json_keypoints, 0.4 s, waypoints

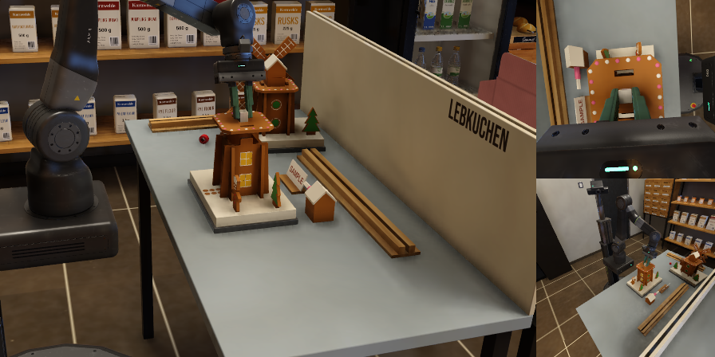R 475 -44 231, 0 -37 -93, -100 1 0, 19. Base. Camera -9 -1570 775, 31 86 -40, 95 -32 4
{"arm": {"points": [475.5, 1.0, 342.0, 494.9, -44.0, 230.7, 455.5, -43.4, 230.6]}, "base": [0.0, 0.0, 0.000]}

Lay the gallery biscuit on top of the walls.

{"arm": {"points": [476.1, 2.9, 323.6, 494.2, -42.0, 212.3, 457.4, -41.5, 212.1]}, "base": [0.1, 0.0, 0.000]}
